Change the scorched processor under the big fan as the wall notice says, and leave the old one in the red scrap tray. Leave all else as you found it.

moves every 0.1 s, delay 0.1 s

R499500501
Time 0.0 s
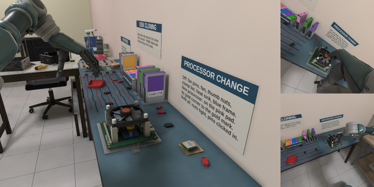C522 R449549412499600500597501526096t515488623i521606624m504606625r487607622l472604602e431521325

B504501503
B513505510
B526510519
R501501503 B537514526
B543516530
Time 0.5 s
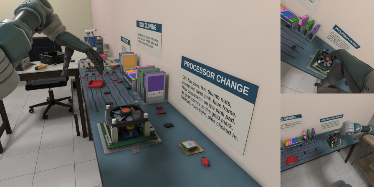C522 R453549420500600500596500529096t515488623i521606624m504606625r487607622l472604602e436521331

R500500501 B543515530
B536513526
B525509519
B512505509
hold
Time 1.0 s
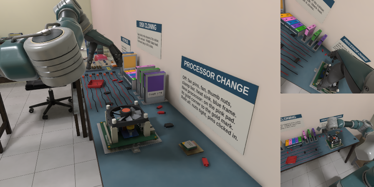C522 R466549444499600499593501538096t515488623i521606624m504606625r487607622l472604602e457521354

hold
hold
hold
hold
hold
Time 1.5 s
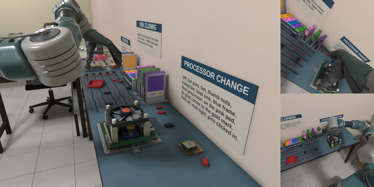C522 R465549443499600500593501537096t515488623i521606624m504606625r487607622l472604602e457521354

hold
hold
hold
Ri499500500m500496500
Ri497500500m500476497r500484501l500495502
Ri496500500m501450480r500456492l502471507
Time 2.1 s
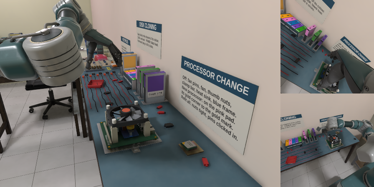C522 R465549443499600500593501537096t515488623i521606624m504603625r487606622l472604602e458521355

Ri495500500m502446456r502438465l506442491
Rm502467457r503453448l507442463
Rm501488475r502480458l505469455
Rr501497481l501493468
Rm500499495l500502488
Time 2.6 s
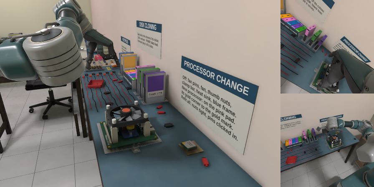C522 R465549443499600500593501537072t515488623i515605624m506544579r490540571l479538568e458521355

Rr500500498l500500496
Rr500501496l500500498
Rr500500498
Rr500500498
Rr500500499
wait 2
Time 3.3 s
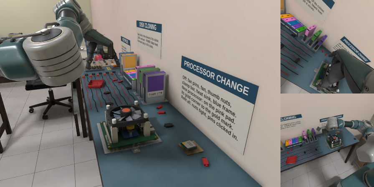C522 R465549443499600500593501537072t515488623i515605624m506544575r490540566l478539560e458521355

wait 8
R497501502501500501500
R495503505503500503500
R492505509506501505500
R488507512510501508500e500508497
R484508516513502512500e500510496
R480509518516503516500e500514494
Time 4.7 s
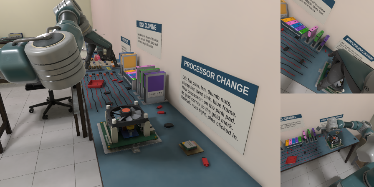C522 R462551447492599508593504537072t515488623i515605624m506544575r490540566l478539560e458523355

R476508521519504519500e500520494
R472505523521505523500e500521492
R469502524523507527500e498525492
R468497524524508531500e497527492
R467491522525509536500e496528489
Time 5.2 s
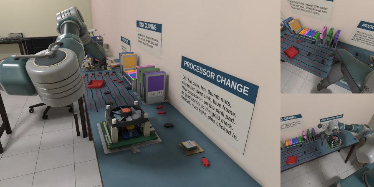C522 R448554459460582541590527534072t515488623i515605624m506544575r490540566l478539560e458533352

R468487519525511541500e495529486
R472478516525512545500e493531487
R476470512524512549500e491532488
R482465506523511552500e490530485
R489460499523509554500e489527482
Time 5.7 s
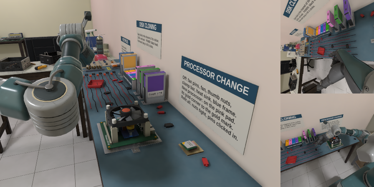C522 R433542469435514574560570539072t515488623i515605624m506544575r490540566l478539560e455547346

R497455492523508554500e488524481
R506452485523506553500e487521480
R515453479523505552500e487517480
R525457474523506551500e487515479
R533465469522507551500e486515480
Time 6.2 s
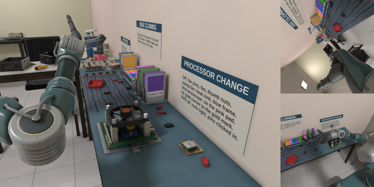C522 R435516464472435571491575565072t515488623i515605624m506544575r490540566l478539560e449557337

R541474466521508551500e486514481
R546486464520508551500e485514482
R549498463519510550500e486511482
R549510462517511548500e486509482
R546521462515512546500
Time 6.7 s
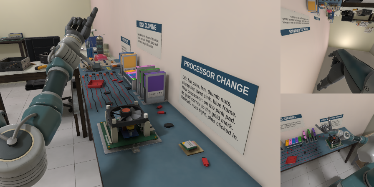C522 R460505445551425542457520588072t515488623i515605624m506544575r490540566l478539560e443562326

R540530463513514543500
R534537463510515541500
R526543465506515538500
R518545465503515535500
R510546467501515532500
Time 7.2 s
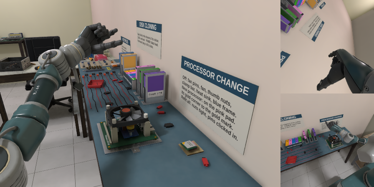C522 R483524425597479513482476595072t515488623i515605624m506544575r490540566l478539560e437564317

R504546468500514530500
R498544470498514527500
R494540472497513524500
R491535476496511521500
R490530478496509519500
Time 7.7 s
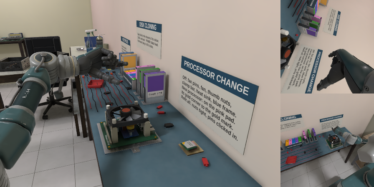C522 R485549407595529489518478596072t515488623i515605624m506544575r490540566l478539560e433562311

R489525481496508516500
R489519484496507512500
R491514489497505509500
R493509493498503506500
R496505496
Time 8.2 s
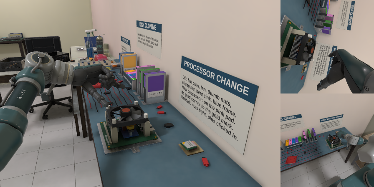C522 R480562397582551474535491593072t515488623i515605624m506544575r490540566l478539560e431560308

hold
hold
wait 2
R498499501
R497498502
hold
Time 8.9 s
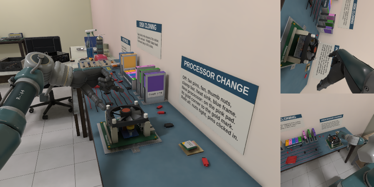C522 R479563396581553473536493593072t515488623i515605624m506544575r490540566l478539560e431560308

hold
hold
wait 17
Re500492497
Re502483494
Re503477493
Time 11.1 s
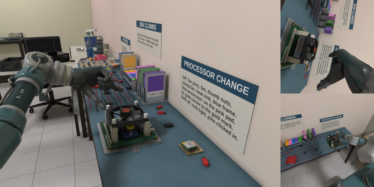C522 R479563396581553473536493593072t515488623i515605624m506544575r490540566l478539560e431559308

Re503476493
Re502477494
Re502477495
hold
hold
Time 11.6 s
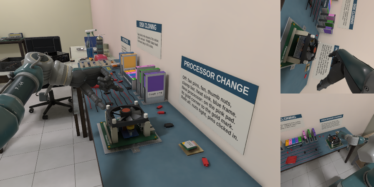C522 R479563396581553473536493593072t515488623i515605624m506544575r490540566l478539560e434548305

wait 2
R498501501t500502501i500492502
R498503501t500507502i500487502
R498505501t500512501i500484501
R498506501t500513501i500488500
R498506501i500489500
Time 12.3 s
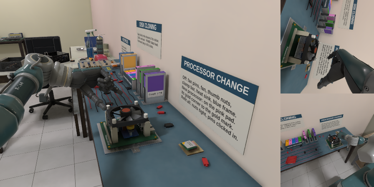C522 R479564396581553473536493593059t515494625i515592626m506544575r490540566l478539560e434548305

R499506501i500488500
R499506501500500501500t500504499i500488500
R498506501t500508499i500488500
R498506501t500509500i500489500
R498506501t500510500i500494500
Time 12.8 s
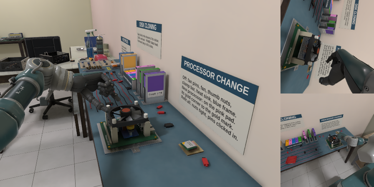C522 R479568396580554473536493593037t515507625i515574626m506544574r490540566l478539560e433549305

R499506501t500511500i500496500
R498506501t500510500
R498506500t500511500
R498507500t500509498i501489497m500500499r500501499l500500499
R499506501t500502500i500500499m500499500r500501500l501500500
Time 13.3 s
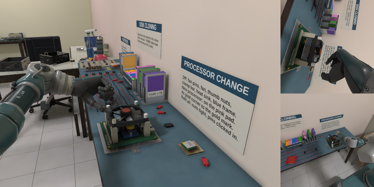C522 R478571396580554473536493593018t515522625i515567626m506544574r490540566l478539560e433550305

R499506501t500501500m500500501e499498499
R499506501i499506501m500500501r500500501
R499506501499500500500
R498506501
R498506501
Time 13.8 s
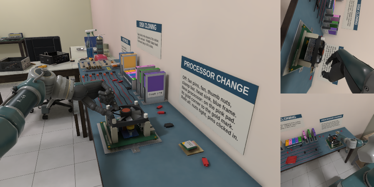C522 R478575396580553473536494593014t515526624i515566625m506544575r490540566l479539560e432551305

R498507501
R498508501
R498510501
R499512500
R499512500
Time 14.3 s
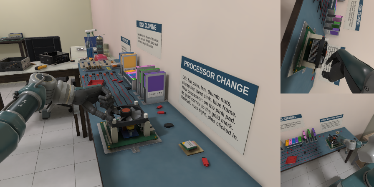C522 R478579396580553472536494593013t515527624i515567625m506544575r490540566l479539560e432553305

R499511500
R498506501
hold
hold
R499500501
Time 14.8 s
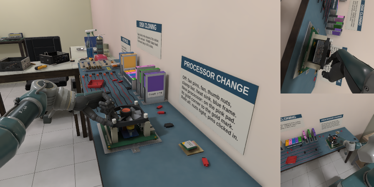C522 R478583396580553472536494593013t515527624i515567625m506544575r490540566l479539560e431554305

Rt500504500i500499500
Rt500506500i500493500
Ri501490500
Rt500505500i500496500
Rt500505500i501496500
Rt500501500i500499500m500500499
Rt501513495i502486495m500500498r500500498l500501498
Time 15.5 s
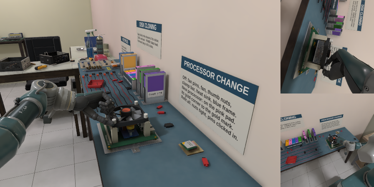C522 R478583396580553472536494593004t515533625i516560626m506543575r490540566l479539560e431554305

R500500501t502518493i503481493m500500497r500500497l500500497
Rt502515494i503484494m500500497
Rt502516495i503484494m500500497r500500497l501500497
Rm500500497r500500497
R499498500t502518494i503483493m500500497r500500497l501501498
R499497500t502521492i503480491m500500497r500500497l500500498
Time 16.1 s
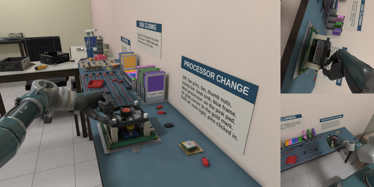C522 R478583396580553472536494593001t516534624i516557625m506544570r490540562l479539556e431554305

R499496501t501519493i502481492m500500497l500500498
R499494501t500514495i501486494m500500497r500501497l500500498
R499493501t500517494i503483493m500500497l500501498
R498491501t501520492i504481492m500500497
R498490501t500524490i504478490r499501498l500501499
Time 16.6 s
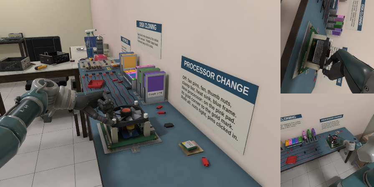C522 R478583396579554472536494593001t517534624i516557625m506544565r491541558l479540552e431554305

R498490501t500526489i503475488m500501498l500501499
Rt499529487i501473486r499501499
Rt499530486i503472485r500502499
Rt500529487i504473486l500501500
R497493501t499527488i504474487
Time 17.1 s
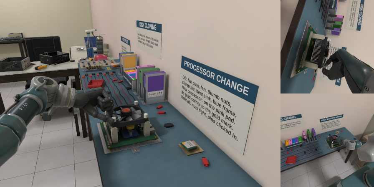C522 R478581396580554472536494593001t518534624i517556625m506545563r490542556l478541551e431553305

Rt499526489i504476488
Rt499525490i504477489
Rt501522491i503479490
R498499501t502520493i503481492
R499496500t502518494i502483493
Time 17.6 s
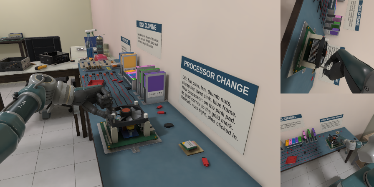C522 R478578397580553473536493593001t514535624i517556625m506545563r490543556l478542551e432553305

R499492500t502517494i502484493
R499489500i503485494
R499486499501500502500t503517494
R501486496502500505500t503516494i502486494
R504490489504499513500t503516495
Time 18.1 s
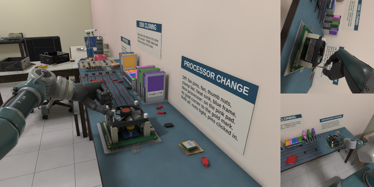C522 R478574396579554473536494593001t514534624i517556625m506545563r490543556l478542551e432551305

R507493483507499520500t502511497i501491497
R509494478509499525500t502509497i501493498
R509495477510499527500t502508498i500495499
R509496477510499528500t502510497i501492497
R509498478511500529500t501507498i500493498
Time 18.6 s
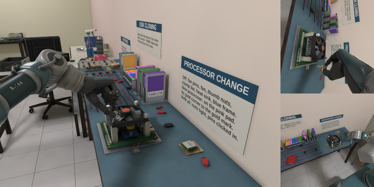C522 R481572388556581481537496593002t515534624i516558625m506545563r490543556l478542551e425539295

R509500479511499529500t501509497i501491497
R509502481511499529500t501507498i501494498m500500501
R507508485510499529500t501508498i501492498r500500501
R505515490510499529500t502510497i502491497
R504521494510499528500t502511497i502489496
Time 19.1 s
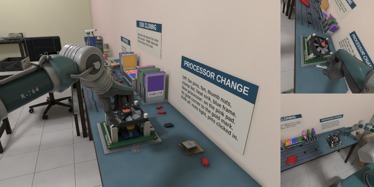C522 R485573378509600498537498593003t515534624i516558625m506545563r490543556l478542551e422536293

R504524495510499528500t502513496i502488495m500500499r500500499
R503527497510499528500t502515495i502487495e518515517
R502531497510499526500t502516495i502486495
R501535498507499519500
R500539499504500511500
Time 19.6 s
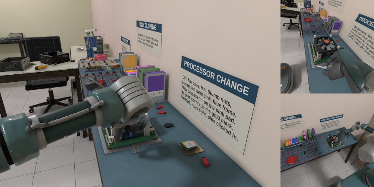C522 R486586376461591515536500593002t515534624i517557625m506545562r490543556l478542551e430544301

R499534500501500505500
R499527500500500501500t501510497i501490497
R499519501t501506498i500494498
R498513501i501494498m500500501r500500501
R499506500l501499501
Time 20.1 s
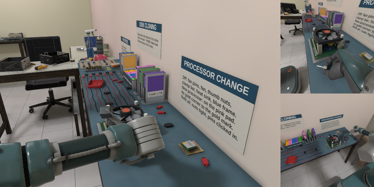C522 R486602375451585518536500593002t515534624i516557626m507545562r490543556l478542551e432551305

R499501500m500500502
hold
Rt500507498i501493497
Rt500505499i500495499
Rt500502500i500498500
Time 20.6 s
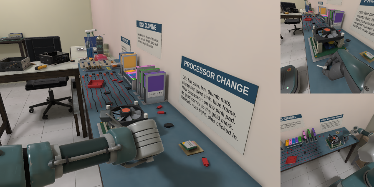C522 R486603375451585518536501593003t516534624i516557625m507545564r490543557l479541552e432551305

Rt500499500i500501500
Rt500499500
Rt500498500i500502500
Rt500497500i500502500m500500499
Rt499493500i499507500m500499501r500499501l500500501
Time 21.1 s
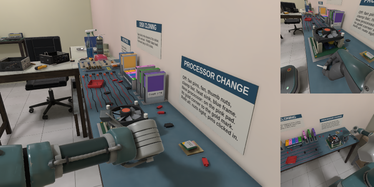C522 R486603375451586518536501593005t516532624i516559625m507545564r490543557l479541552e432551305

Rt499492500i499509500m500500502r500498503l500499502
Rt499493500i499509500m500497505r500499502l500498505
Rt499495500i499506500m500499507r500498507
R499499501t499496500i499504500l500500503
R499494501t499502500i500499500m500501505r500499505l501500503
